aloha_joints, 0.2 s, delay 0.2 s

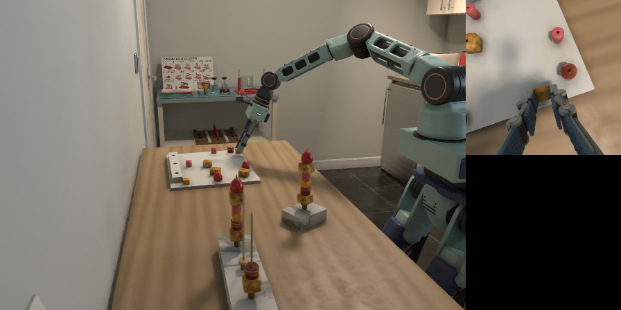R joints 77 69 50 73 -41 39 -27, 540 -474 51, 42 -2 -91, -4 -100 0, 21. Torso joints 405. Base. Camera 793 1010 504, -14 -94 -31, -99 15 -1
[1.338, 1.199, 0.868, 1.267, -0.709, 0.682, -0.476, 0.16, 0.405, 0.000, 0.000, 0.000]

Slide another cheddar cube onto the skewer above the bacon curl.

[1.341, 1.029, 0.894, 1.454, -0.701, 0.659, -0.332, 0.13, 0.405, 0.000, 0.000, 0.000]
